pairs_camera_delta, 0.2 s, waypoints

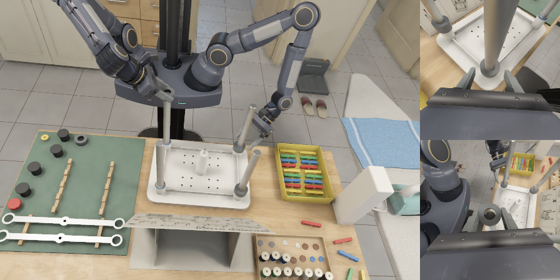R -145 -159 1012, 58 30 76, 31 77 -55, 49. L 142 6 1242, -64 73 24, -61 -67 42, 66. Base. Camera 1061, 13 -60 -79

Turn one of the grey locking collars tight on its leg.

R: position x=-2 y=+7 z=+9 rotation rx=-0.1 ry=+0.0 rz=+0.0 grip=-16 | L: position x=+0 y=+0 z=+0 | base forward=+0 left=+0 turn_left=+0.0
